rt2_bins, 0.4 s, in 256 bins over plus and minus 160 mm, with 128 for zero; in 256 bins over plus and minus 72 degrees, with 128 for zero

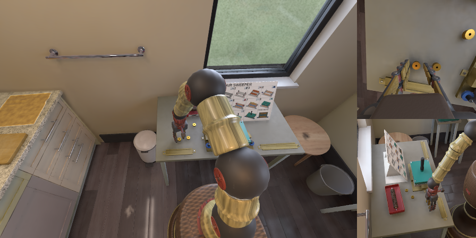R 555 22 35, 0 0 -100, 5 -100 0, 42. Base. Camera 49 172 951, 58 -16 -80, -27 -96 0

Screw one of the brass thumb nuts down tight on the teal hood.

0 128 128 120 128 128 128 225 128 128 128
